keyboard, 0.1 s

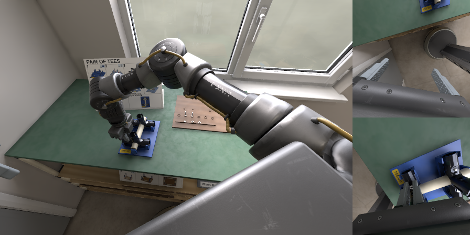R -232 575 348, 0 100 0, 28 0 96, 9. L -420 319 135, 0 100 0, 82 0 -57, 110. Base. Camera 652, 0 77 63, 100 0 0

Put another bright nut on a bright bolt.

R> e5 x3
